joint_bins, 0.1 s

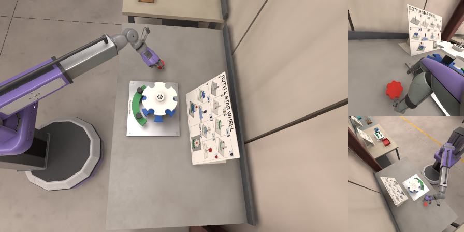R joints -34 89 230 -40 -68 104, 786 361 79, 34 24 -91, 58 -81 1, 47, tips 15 2 122, 15 92 122, 7 36 87, -9 32 79, -18 32 70. Torso joints 587. Base. Camera 702 -308 1054, 14 31 -94, 99 -9 12

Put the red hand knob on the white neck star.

128 128 128 128 128 128 128 128 128 128 128 128 128 128 128 128 128 128 128 128 128 128 128 128 128 128
